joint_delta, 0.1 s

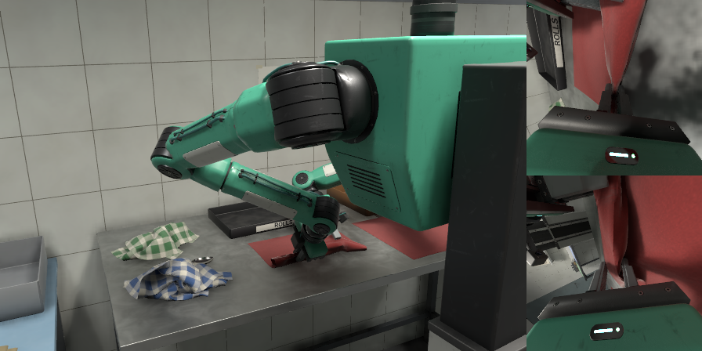R joints 61 23 -93 75 114 -100 -33, 433 -98 42, -82 7 -57, 56 -5 -82, 28. L joints 72 16 -127 119 15 -84 33, 428 26 27, 63 -8 -77, -77 7 -64, 11. Torso joints 781. Base. Camera -508 642 567, 85 -46 -27, -48 -87 -3

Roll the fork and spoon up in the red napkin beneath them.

R522512507527474516515499 L500500500501500499500498
